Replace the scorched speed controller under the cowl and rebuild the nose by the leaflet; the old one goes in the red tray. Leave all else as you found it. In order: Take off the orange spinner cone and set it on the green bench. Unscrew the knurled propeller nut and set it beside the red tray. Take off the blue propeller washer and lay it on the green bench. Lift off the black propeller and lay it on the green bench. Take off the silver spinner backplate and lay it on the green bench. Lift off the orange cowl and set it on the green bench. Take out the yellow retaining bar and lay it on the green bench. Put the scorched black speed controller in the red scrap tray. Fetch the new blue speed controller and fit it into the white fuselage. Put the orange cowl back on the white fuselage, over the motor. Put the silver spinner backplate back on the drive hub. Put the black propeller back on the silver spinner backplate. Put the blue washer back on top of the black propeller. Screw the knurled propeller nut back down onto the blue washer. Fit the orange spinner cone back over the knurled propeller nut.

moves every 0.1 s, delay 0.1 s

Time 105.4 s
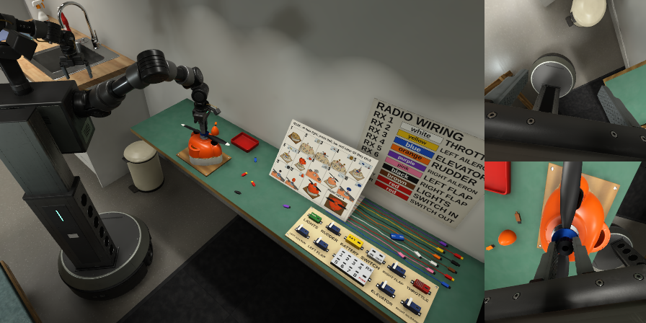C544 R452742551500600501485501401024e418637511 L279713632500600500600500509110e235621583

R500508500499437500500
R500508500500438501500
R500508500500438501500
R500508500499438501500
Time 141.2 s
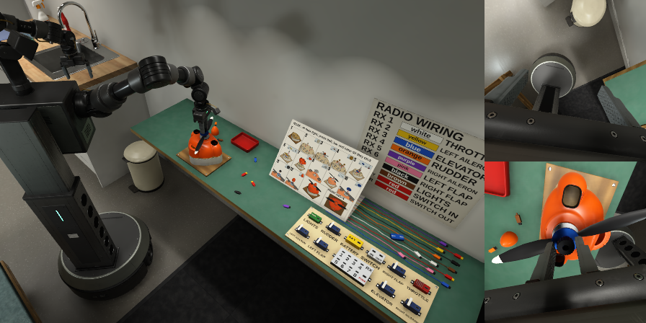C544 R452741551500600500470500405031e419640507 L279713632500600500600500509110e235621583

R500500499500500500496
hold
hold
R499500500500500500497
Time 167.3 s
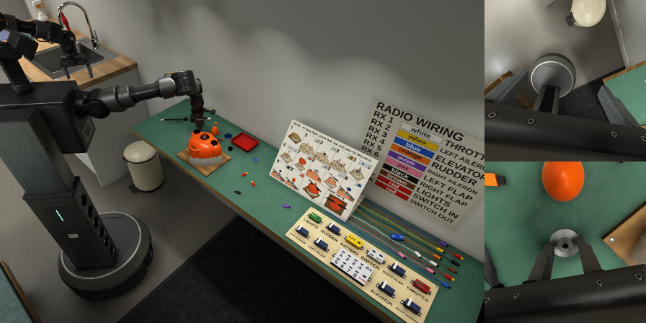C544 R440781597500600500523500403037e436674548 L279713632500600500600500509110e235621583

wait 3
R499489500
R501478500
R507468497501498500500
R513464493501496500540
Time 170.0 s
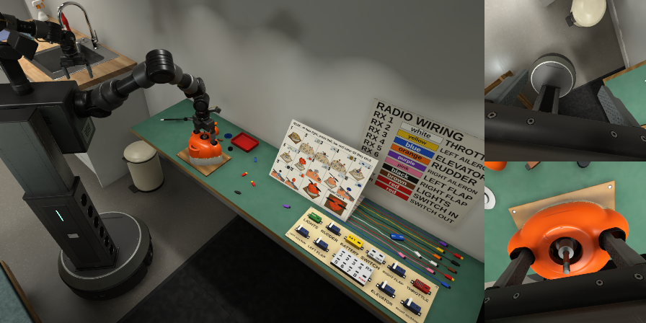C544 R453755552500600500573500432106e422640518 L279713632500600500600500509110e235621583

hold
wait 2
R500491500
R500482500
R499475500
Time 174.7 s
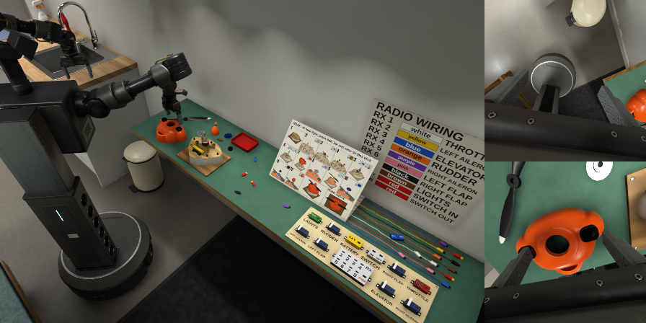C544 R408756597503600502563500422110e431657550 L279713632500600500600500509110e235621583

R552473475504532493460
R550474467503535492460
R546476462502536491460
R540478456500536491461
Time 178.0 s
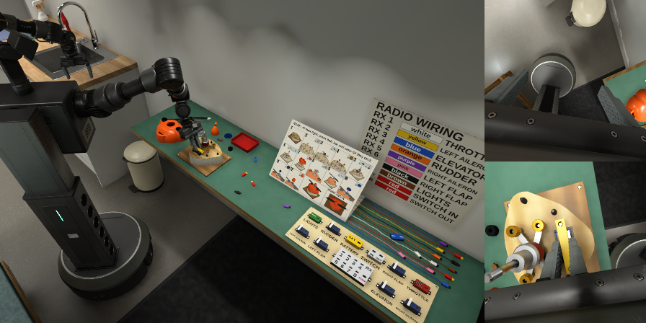C544 R444763540527593475432500426013e428649522 L279713632500600500600500509110e235621583

R500497499
R500497499
R500497500
R500497500
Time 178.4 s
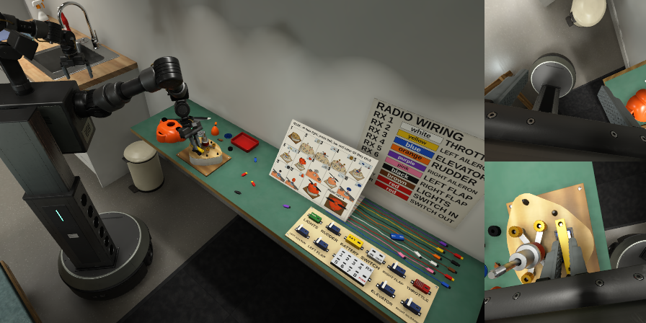C544 R444761540528593475432500426013e428648521 L279713632500600500600500509110e235621583

hold
hold
R500499500
hold
hold
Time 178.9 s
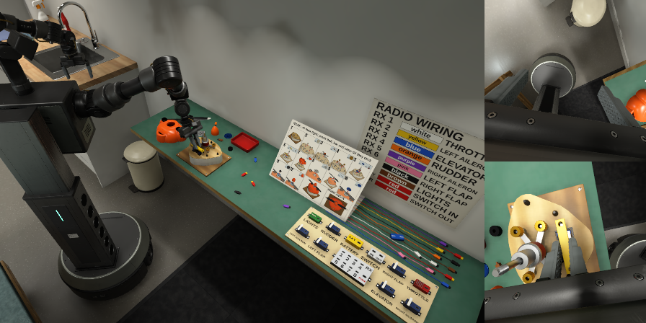C544 R444760540528593475432500426013e427647521 L279713632500600500600500509110e235621583

hold
R500489499500500499508
R502479497499500500500
R512475492
R524478487500500500500
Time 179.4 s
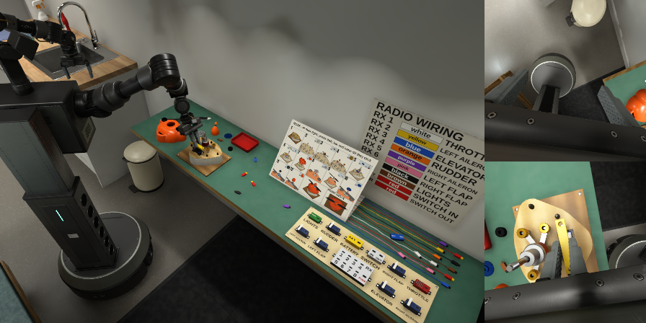C544 R445755540528592474432500426013e425644520 L279713632500600500600500509110e235621583

R541488483
R555499481
R562511484
R563519491
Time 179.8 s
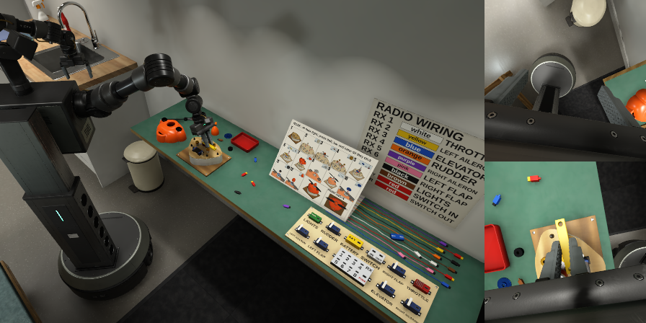C544 R463751532528593474432500426013e422642514 L279713632500600500600500509110e235621583

R561525499
R559530505
R554536511
R548541514
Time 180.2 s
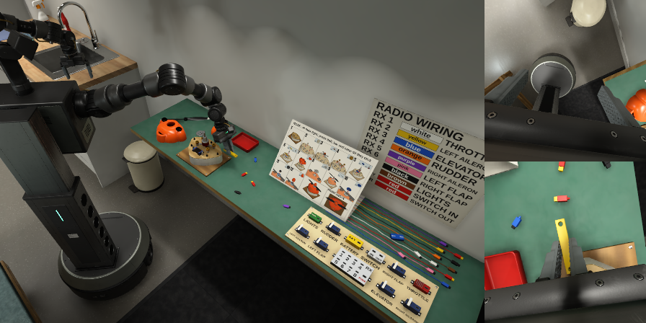C544 R488762531527593474432500427013e430655520 L279713632500600500600500509110e235621583

R534542512
R518537508
R507526504
R501516501501500500500
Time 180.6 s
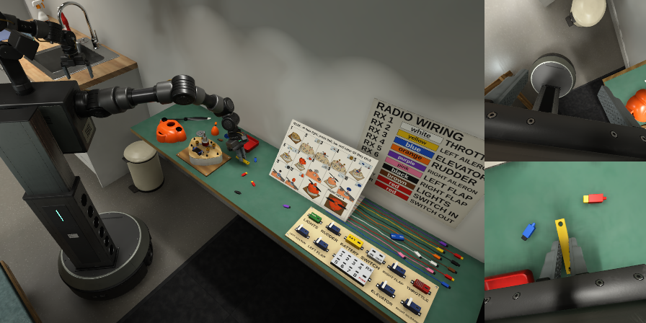C544 R501778535528593474432500426013e437673532 L280713632500600500600500509110e235621583

R498507500
R499502500500500500500
hold
hold
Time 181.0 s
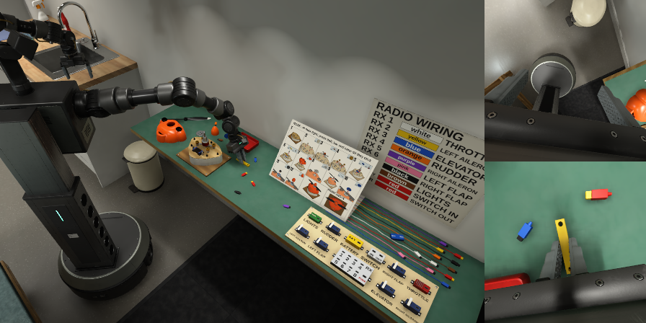C544 R501781535528593475432500426013e438676534 L279713632500600500600500509110e235621583

hold
R499500500500500500514
hold
hold
R500500500
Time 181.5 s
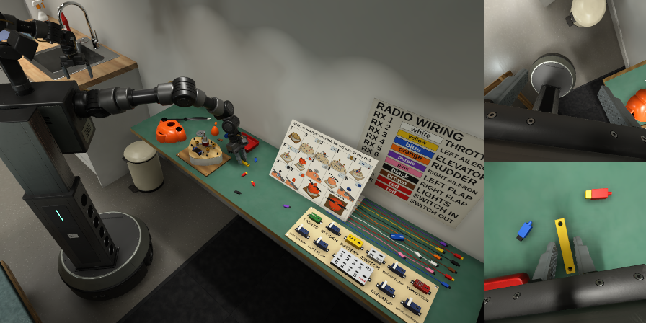C544 R501781536528593475432500426027e438676534 L279713632500600500600500509110e235621583

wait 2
R500490500
R498480498
R490474491
R479473484500500500511
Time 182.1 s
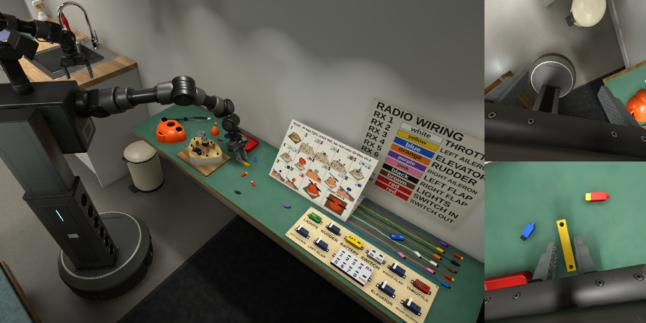C544 R501777535528593475432500426027e437674532 L280713632500600500600500509110e235621583

R467470477
R456468474e482456461
R447468477
R443469484
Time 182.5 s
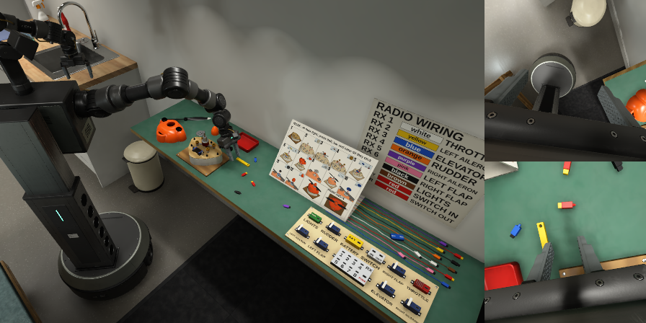C544 R488765527528592475432500426038e432657520 L279713632500600500600500509110e235621583

R441472497
R440474509
R442480522
R446486531
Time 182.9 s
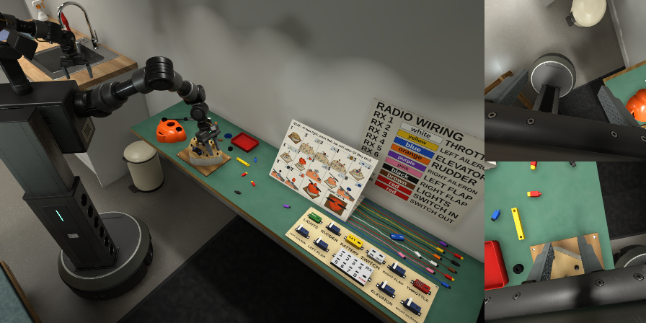C544 R464753525529592475433501426038e422642510 L279713632500600500600500509110e235621583

R455497534
R467507530
R481517520
R492523509
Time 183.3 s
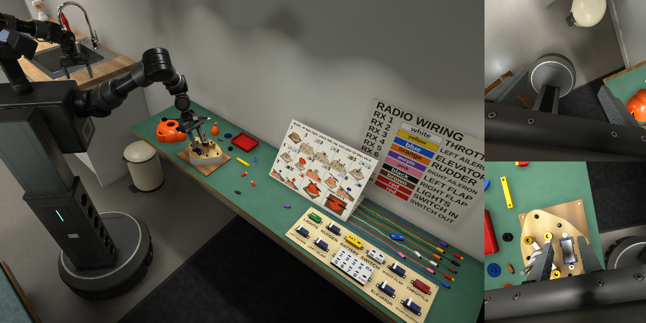C544 R445751538528592474433500426038e422638518 L279713632500600500600500509110e235621583

R498526502
R500525500
R500522500
R499517500500500500494
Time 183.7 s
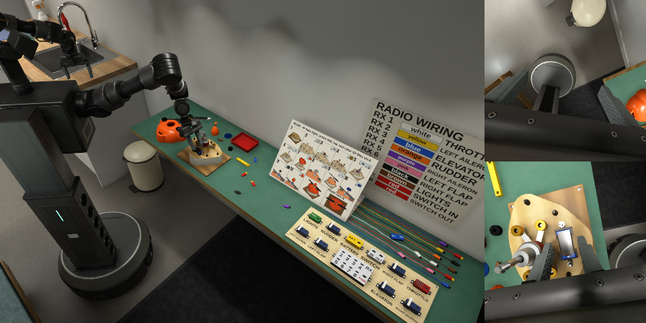C544 R443761540528593474432500426038e427646524 L279713632500600500600500509110e235621583

R499510500
hold
R500500500501500500494
hold
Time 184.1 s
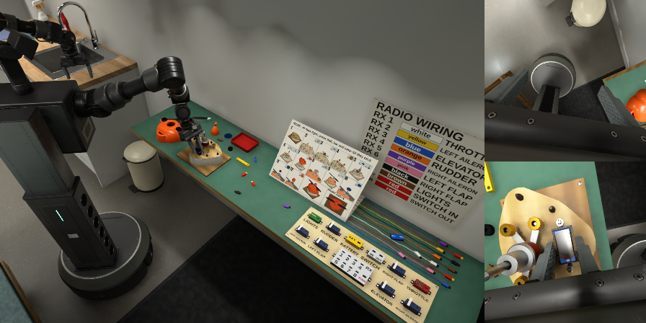C544 R443766541528593474432500426032e429650525 L279713632500600500600500509110e235621583

R500499500500500500494
hold
R499500500500500500494
hold
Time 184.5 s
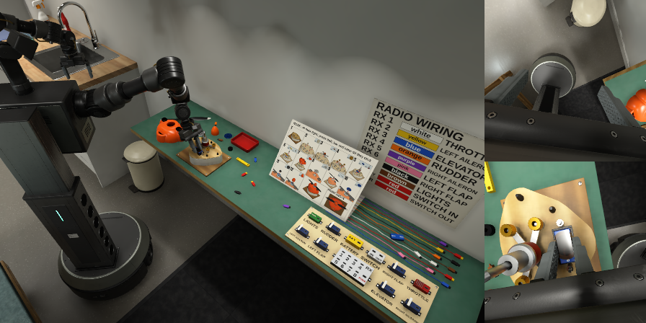C544 R443766541528593475432500426023e429650525 L279713632500600500600500509110e235621583

R499500499500500500494
hold
R500500500
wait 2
R500495500
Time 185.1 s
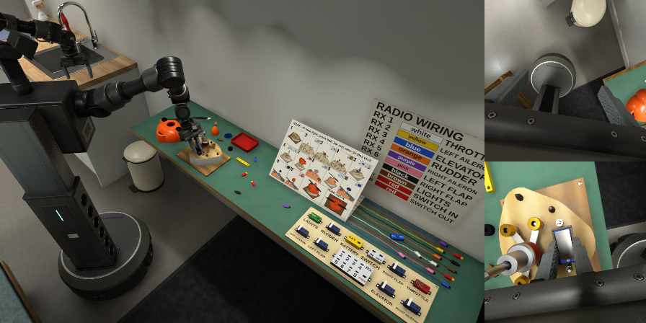C544 R443766541528593475432500426023e429650525 L279713632500600500600500509110e235621583

R500488500
R500477500
R500466500
R503453501500498500500
